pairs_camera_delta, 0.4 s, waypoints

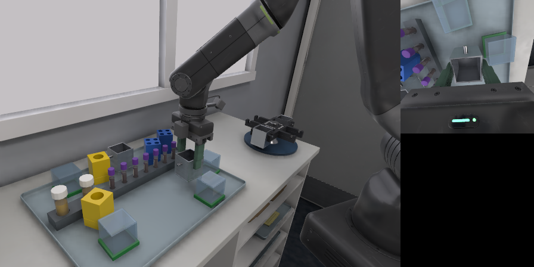R -30 68 687, -8 91 42, 68 36 -64, 54. Base. Camera 1264, 8 -90 -42

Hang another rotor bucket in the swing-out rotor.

position x=+27 y=-53 z=-8 grip=-6 | base forward=+0 left=+0 turn_left=+0.0
